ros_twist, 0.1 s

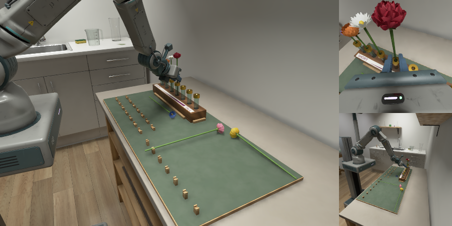R 659 255 955, 65 49 -58, 61 -80 1, 17. Base. Camera 312 -679 1273, 28 85 -44, 95 -33 -2

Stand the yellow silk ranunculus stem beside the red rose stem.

twist: {linear: {x: -0.048, y: -0.048, z: 0.033}, angular: {x: 0.00, y: 0.00, z: 0.00}}
gripper: {position: 0.017}
cmd_vel: {linear: {x: 0.000, y: 0.000}, angular: {z: 0.00}}
